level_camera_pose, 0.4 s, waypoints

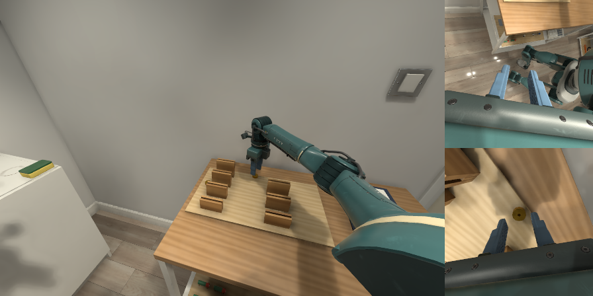R 147 446 590, 0 100 0, 63 0 77, 40. L -359 150 135, 52 83 22, 71 -27 -65, 32. Base. Head -28 30. Camera 1282, 0 50 87, 100 0 0
R537612397500600500563500577040 L410537284552583522571473435032 B500500500 E500500

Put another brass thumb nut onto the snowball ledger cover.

R537619398500600500564500577000 L410538284
